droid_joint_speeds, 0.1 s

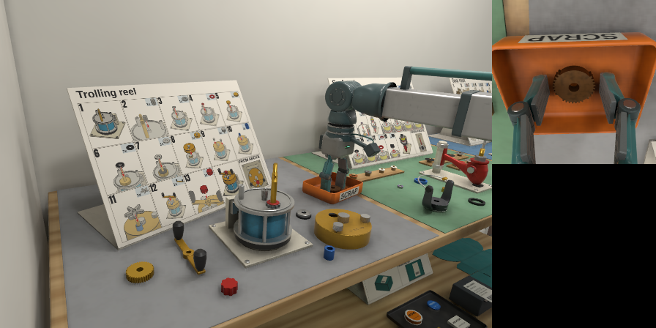R joints 73 91 119 119 0 -91 6, 253 -669 20, 1 0 -100, 98 18 1, 52. Torso joints 566. Base. Camera 846 -104 336, -48 -82 -32, -87 50 3

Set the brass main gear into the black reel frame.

[0.00, 0.06, 0.001, 0.001, 0.00, -0.06, 0.00, 0.46, 0.000, 0.000, 0.000, 0.00]
